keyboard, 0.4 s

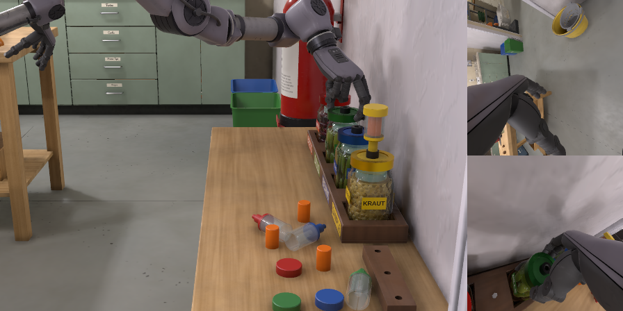R 240 368 1359, 1 100 0, 64 0 -77, 66, tips 16 7 124, 24 88 126, 5 88 125, -12 42 56, -28 39 51. L -559 327 1739, -68 73 3, -45 -39 -80, 96, tips 15 12 123, 26 -105 124, 5 -106 125, -16 -106 122, -40 -102 103. Base. Camera 507, 0 33 95, 100 0 0

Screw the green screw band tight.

R> q3 thumb -1 -21 2 index 1 11 0 middle 0 14 1 little 0 0 -1
